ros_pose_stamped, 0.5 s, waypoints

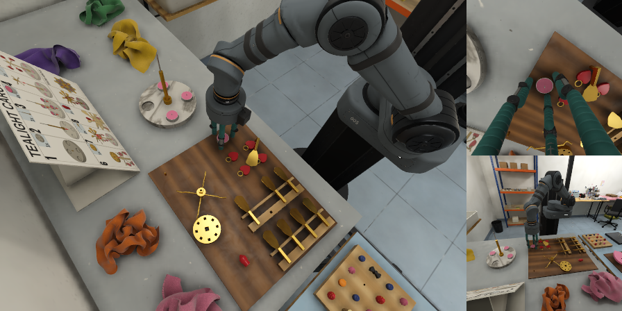R 420 -270 30, 0 0 -100, -95 32 0, 52. Base. Camera 703 23 700, -35 -29 -89, -75 66 8
pose: {position: {x: 0.4196, y: -0.2700, z: 0.0298}, orientation: {x: 0.582, y: -0.813, z: 0.000, w: 0.000}}
gripper: {position: 0.0515}
base: {forward: 0.0000, left: 0.0000, turn_left: 0.000}

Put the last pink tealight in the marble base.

pose: {position: {x: 0.4189, y: -0.2700, z: 0.0299}, orientation: {x: 0.582, y: -0.814, z: 0.001, w: 0.000}}
gripper: {position: 0.0276}
